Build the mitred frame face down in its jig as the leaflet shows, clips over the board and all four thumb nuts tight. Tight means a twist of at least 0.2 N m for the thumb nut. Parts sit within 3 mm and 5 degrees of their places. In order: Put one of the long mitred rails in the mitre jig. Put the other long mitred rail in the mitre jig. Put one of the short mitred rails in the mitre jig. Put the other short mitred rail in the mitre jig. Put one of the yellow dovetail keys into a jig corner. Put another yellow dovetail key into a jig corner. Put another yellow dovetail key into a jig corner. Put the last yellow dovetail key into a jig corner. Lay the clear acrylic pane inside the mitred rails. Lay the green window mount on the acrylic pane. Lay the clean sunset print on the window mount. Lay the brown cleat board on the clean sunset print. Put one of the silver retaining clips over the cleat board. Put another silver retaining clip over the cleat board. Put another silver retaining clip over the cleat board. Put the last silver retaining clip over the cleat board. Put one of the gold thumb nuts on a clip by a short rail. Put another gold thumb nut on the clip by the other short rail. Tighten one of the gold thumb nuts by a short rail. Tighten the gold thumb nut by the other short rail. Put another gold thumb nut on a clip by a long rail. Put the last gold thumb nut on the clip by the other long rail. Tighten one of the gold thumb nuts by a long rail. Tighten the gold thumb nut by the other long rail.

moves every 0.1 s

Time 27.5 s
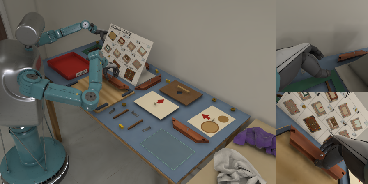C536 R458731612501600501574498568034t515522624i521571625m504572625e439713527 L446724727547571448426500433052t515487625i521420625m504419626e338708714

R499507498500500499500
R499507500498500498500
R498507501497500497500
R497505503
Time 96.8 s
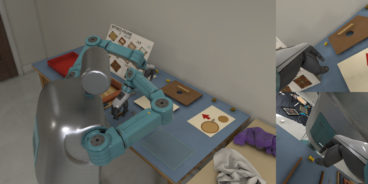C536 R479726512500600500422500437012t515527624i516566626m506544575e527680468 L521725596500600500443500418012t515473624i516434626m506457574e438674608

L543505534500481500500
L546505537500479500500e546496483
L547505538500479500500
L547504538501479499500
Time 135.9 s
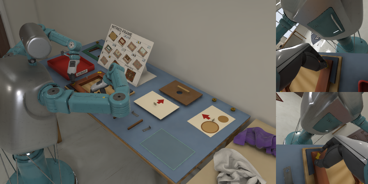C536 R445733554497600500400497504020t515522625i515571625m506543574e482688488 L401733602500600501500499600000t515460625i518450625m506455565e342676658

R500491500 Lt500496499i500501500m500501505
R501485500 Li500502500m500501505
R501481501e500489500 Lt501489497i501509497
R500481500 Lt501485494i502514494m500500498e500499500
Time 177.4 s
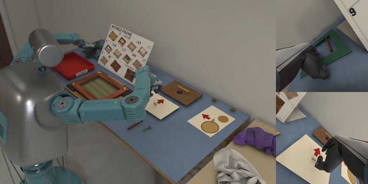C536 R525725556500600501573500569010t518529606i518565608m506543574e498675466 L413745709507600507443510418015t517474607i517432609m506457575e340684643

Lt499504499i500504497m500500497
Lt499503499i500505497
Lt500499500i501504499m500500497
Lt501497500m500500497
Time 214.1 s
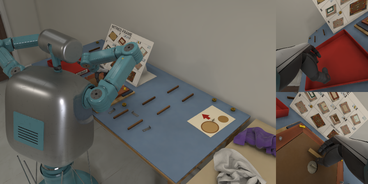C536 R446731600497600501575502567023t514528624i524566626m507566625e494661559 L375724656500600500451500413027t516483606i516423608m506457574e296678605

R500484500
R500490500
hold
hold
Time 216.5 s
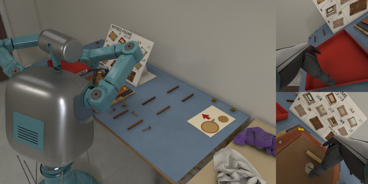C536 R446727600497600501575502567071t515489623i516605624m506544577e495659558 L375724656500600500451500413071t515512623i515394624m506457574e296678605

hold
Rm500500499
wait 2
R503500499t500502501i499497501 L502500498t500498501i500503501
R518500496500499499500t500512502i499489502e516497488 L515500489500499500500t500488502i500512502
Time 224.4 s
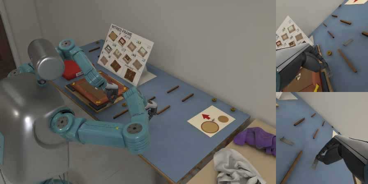C536 R514728514500600500581500559000t515540623i516554624m506544566e501675427 L465728552500600500432500427000t515460623i516445625m506456567e403669591

R458494548499463500500t501502500e507486530 L464495553499542500500
R457499549500463500500e507489537 L463500555499543500500
R459501546500466500500 L465502552500541501500e414515537
R462502543501468501500 L467502548500538501500e423511522
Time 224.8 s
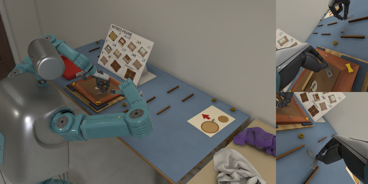C536 R497727534501600499541501591000t516539624i516554624m506544566e504670441 L450727574500600500402500478000t515460623i516445625m506456567e368674613

R464502541501470501500 L470501546500535500500e435512512
R466502539501471501500 L472502545500534500500t501497500e450515506
R466501539501471500500 L472502544500534500500e462519503
R465502539500471500500 L471501544500534500500e474526502
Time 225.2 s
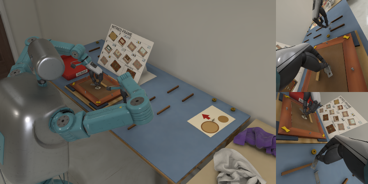C536 R482727550500600500500500600000t516539624i516554624m506544566e504669458 L438728593500600500404500527000t515459624i516445625m506456567e345680616

R464502540500471500500 L470502546500535500500e484525501
R463502543501469501500 L472502543500534500500i500503499
R460502546501466501500 L475501536500530500500t500497499
R463502542501468500500 L483501523500520500500
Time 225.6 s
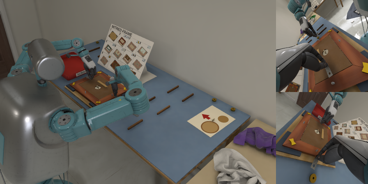C536 R467728568500600499456500590000t516539624i516554624m506544566e501674480 L427728610501600499425501567000t515459624i516445625m506456567e341688616

R469501534501474500500 L493501510500510501500
R481500520501484500500
R492501508501493500500 L501500499
R499501502
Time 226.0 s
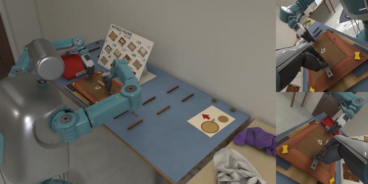C536 R458728578500600500435500576000t516539624i516554624m506544566e495680493 L425728613500600499431501573000t515459624i516445625m506456567e342688616

hold
hold
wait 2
R500501499498499499500 L498500500502498501500
R500502498497498498500 L497500500503497501500
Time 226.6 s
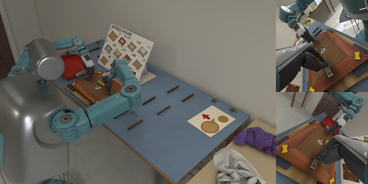C536 R458729578500600499434501575000t516539624i516554624m506544566e495680493 L424728613499600500431500572000t515459624i516445625m506456567e342688616

R500502499 L498501500502498501500
R500503501t500503499 L499502500
R500504502 L501503500
R500503502 L501504500
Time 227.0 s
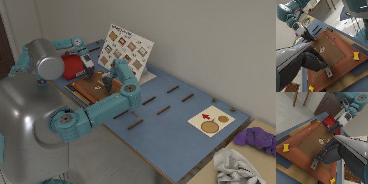C536 R458730578501600498433503574000t516540624i516554624m506544566e494681494 L424729613498600502429498571000t515459624i516445625m506456567e342688616

R500503501t500502499 L502503500
R501503501 L502503500
R500503500 L502503501
R500504499 L501503501
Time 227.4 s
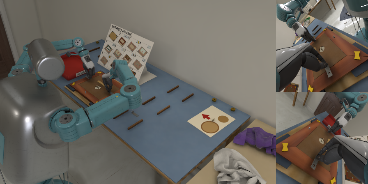C536 R458731578501600498433503575000t515539623i516554624m506544566e494681495 L425730613498600502429498571000t515459624i516445625m506456567e342688616

R500506499e501499498 L500503500
R500507499 L499504499
R500505500 L499506500
L499507500
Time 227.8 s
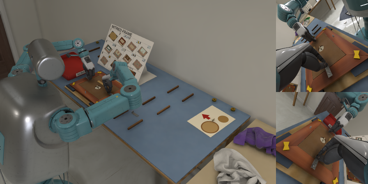C536 R458733578501600498433503575000t515539623i516554624m506544566e494681495 L424732613498600502430498571000t515459624i516445625m506456567e342689617

hold
hold
L500500500
hold
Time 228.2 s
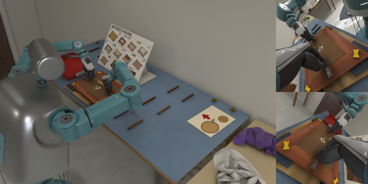C536 R458734578501600498433503575000t515539623i516554624m506544566e494682495 L424733613499600502429498571000t515459624i516445625m506456567e342690616

hold
Rt500501500i500499500 Lt500498499i500502499
Rt500501500i500499500 Lt500501500i500501500
Rt500499500i500501500 Li500499500
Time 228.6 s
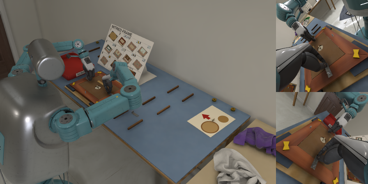C536 R458734578501600498433503575000t515539624i516554625m506544566e494682495 L424733613499600502429498571000t515460624i516445625m506456567e342690616

Rt500498500i500502500 Lt500502500i500498500
Rt500497500i500503500 Lt500502500i500497500
Rt500498500 Lt500503500i499496500
Rt500497500i499503500m500500502 Lt500505500m500500502
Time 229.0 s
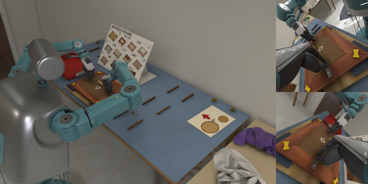C536 R458734578501600498433503575000t515536624i516557624m506544566e494682495 L424733613499600502429498571000t515463624i516441625m506456567e342690616

Rt500497501i499503501m500501504 Lm500499503
Ri499503501 Lt500504500m500499504
Rt500498501m500501503 Li500499500m500499503
R500499500t500499500i500501500m500500502 L500499500
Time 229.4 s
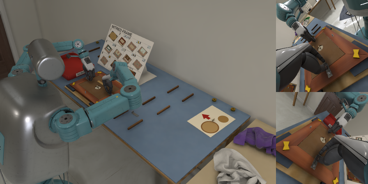C536 R458733578501600498433503575004t515533625i516560625m506545571e494682495 L424733613499600502429498571004t515467624i516440625m507455571e342690616

Rm500500502 Lm500500502
Rm500500502
hold
R500499500m500499501 L500499500m500501501
Rm500499501
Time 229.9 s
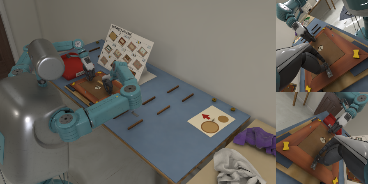C536 R458733578501600498433503575005t515533624i516561625m506544573e494681495 L424733613499600502429498571004t515467624i516439625m507456573e342690616

R500495500 L500496500m500501501
R500490500m500500501 L500490500m500500501
R506488493t500497500i499502500 L497488509500494500500t500501501i499499501
R518492482500499500500 L491492526499483499500
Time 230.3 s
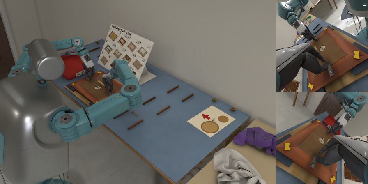C536 R460729576502600498433503574006t515532624i515562625m506544574e495680493 L423729616499600502425498566005t515468624i515438626m507456574e341689616

R530497470500498500500t500498500i500502500 L485496543499473498500e474497496
R537500463500498500500e520503460 L482498552499467497500e472497494
R540499460501498500500i500501500e518503457 L481498556499464497500e473499494
R541498458500497501500e515505456 L480498557499463497500e476500494
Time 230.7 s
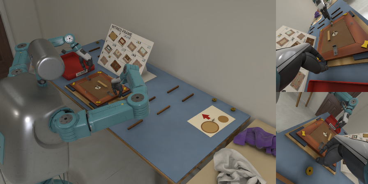C536 R475729561502600499431502572008t515531624i516563625m506544574e503681478 L416728637502600500403502524006t515468625i515438626m507456574e331688614

R542499459500497501500e512506458 L478498558500462497500e479500494
R541499459500497501500e509506460 L476498557501462496500e480500493
R537499463e506505465 L472498554501462496500e481500492
R530499469500498500500e503504473 L469498552502462497500e483499493
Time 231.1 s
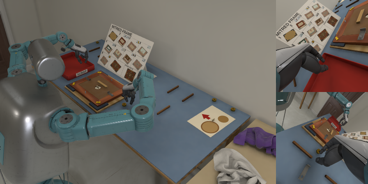C536 R491728545500600500429500570008t515530624i515563625m506544574e507684461 L405727660507600502405507470006t515468625i515438626m507456574e323688612

R520499480 L466498550502462497500
R509500491 L463498547503462497500
L460499545503462498500
L458498543503462498500
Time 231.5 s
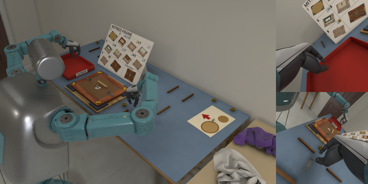C536 R495728541500600500428500569008t515530624i515563625m506544574e507684457 L389727680508599509434512425006t515468625i515438626m507456574e317688610

L457498542503462498500
L457498542504462499500
L461498538504466499500
L469498531503472500500
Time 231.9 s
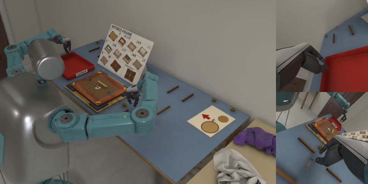C536 R495728541501600500428500569008t515530624i515563625m506544574e507684457 L372726697504599516479517404006t515468625i515438626m507456574e317688610

L480499520502481500500
L491500509501491501500
hold
hold
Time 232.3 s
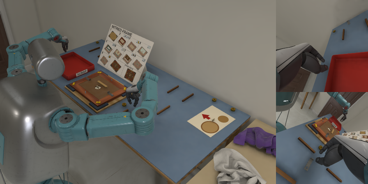C536 R495728541501600500428501569008t515530624i515563625m506544574e507684457 L368726700502598518491518402006t515468625i515438626m507456574e320688611

hold
hold
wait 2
R501515500
R501530500500501501500t500503500i500498500
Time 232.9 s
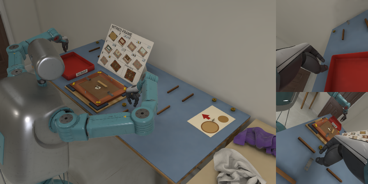C536 R495730541501600500428500569008t515530624i515563625m506544574e507685457 L368726700501598518491518402006t515468625i515438626m507456574e320688611

R500533499t500505500i500496500
R500526499t500505500i500496500
R500514500t500504500i500495500
R500505500t500503499i500497499m500499499
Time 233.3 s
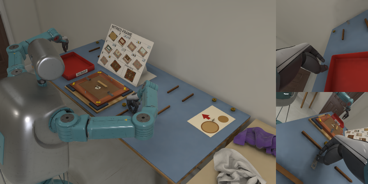C536 R495741541500600500429500570001t515535624i516559625m506544574e507691456 L368726700501598518491518402006t515468625i515438626m507456574e320688611

Rt500501500i500498500m500499500
Rt500502499i500498499
Rt500504499i500496499m500500497
Ri501496499m500500497
Rm500500497
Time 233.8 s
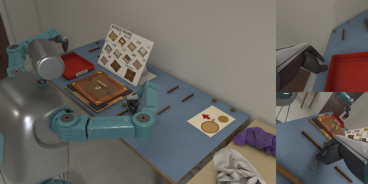C536 R495741541500600500429500570000t515539623i516554624m507543572e507691456 L368726700501598518491518402006t515468625i515438626m507456574e320688611

Rm500500497
Rm500500497
Rt500503499m500500497
Ri500498499m500500497
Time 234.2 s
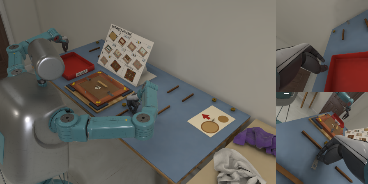C536 R495741541500600500429500570000t515539623i517554625m507543568e507691456 L368726700501598518491518402006t515468625i515438626m507456574e320688611

Rm500501498
hold
R500498500 L499500494
R500495500t501502500 L496500482
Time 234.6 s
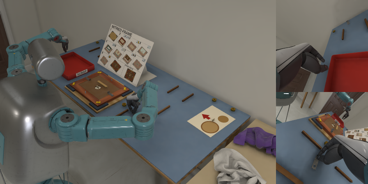C536 R495741541500600500429500570000t515540623i517554624m507544567e507691456 L368726699501598518491518402006t515468625i515438626m507456574e319688610

R498483501e500489501 L494500479
R496466501e500481501 L496500488
R485462503500509499500 Le497496499
R467473505499524499500
